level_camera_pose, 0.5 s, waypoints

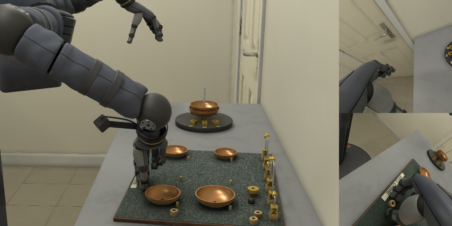R -58 465 1020, 0 100 0, -12 0 99, 24, tips 15 27 125, 24 66 125, 6 66 125, -10 40 66, -21 39 60. L -85 244 1726, 0 100 0, -88 0 -47, 96, tips 15 12 123, 21 -106 124, 4 -106 125, -13 -107 122, -28 -104 102. Base. Camera 491, 0 29 96, 100 0 0
R485616505500600500488500599024t500500500i500500500m500500500r500500500l500500500 L479561681500600500412500453096t500500500i500500500m500500500r500500500l500500500 B500500500

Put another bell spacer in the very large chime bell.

R485616505500600500488500599008t500509499i500493500m500491500
